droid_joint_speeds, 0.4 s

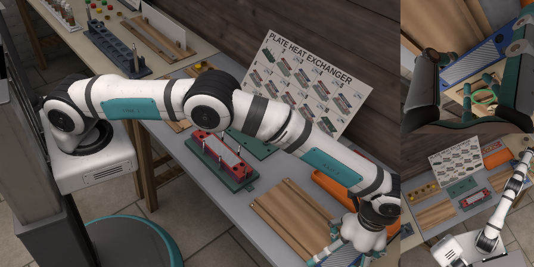R joints 44 66 49 0 65 35, 583 -497 49, 0 0 -100, 20 -98 0, 68, tips 0 -42 147, 111 -36 131, 25 34 147, -25 34 146, -110 -36 132. Torso joints 667. Base. Camera 50 -701 886, 31 63 -71, 90 -43 2

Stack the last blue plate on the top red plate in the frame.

[0.00, 0.09, -0.04, 0.00, -0.05, 0.00, 0.57, 0.000, 0.000, 0.000, 0.000, 0.000, 0.000, 0.000, 0.000, 0.000, 0.000, 0.000, 0.000, 0.000, 0.000, 0.000, 0.000, 0.000, 0.000, 0.000]
